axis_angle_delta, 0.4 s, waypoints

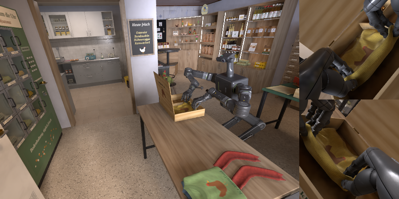R 485 -31 874, 20 12 -97, 84 50 23, 4, tips 15 33 125, 20 51 126, 4 53 125, -12 47 122, -28 88 110. L 466 112 874, 23 -6 -97, -94 26 -24, 4, tips 17 -35 124, 21 -52 126, 4 -54 124, -13 -47 121, -28 -49 109. Base. Camera 1052 1245 1543, -12 -90 -42, -99 15 -6

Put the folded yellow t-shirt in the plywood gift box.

right position: 0.0 0.0 -0.5; rotation: -0.51 0.85 -0.13 3.3; gripper: 0.0; thumb: 0.1 1.6 -0.5; index: -0.1 -1.2 -0.5; middle: 0.0 -0.3 -0.2; ring: 0.0 0.1 0.0; little: 0.0 0.2 -0.1
left position: -0.1 0.0 -0.5; rotation: 0.25 0.96 0.15 3.2; gripper: 0.0; thumb: 0.2 -3.0 -1.3; index: -0.2 2.0 -0.9; middle: 0.1 0.5 -0.2; ring: 0.0 0.1 0.0; little: 0.0 0.0 0.0
base: 0.0 0.0 0.0
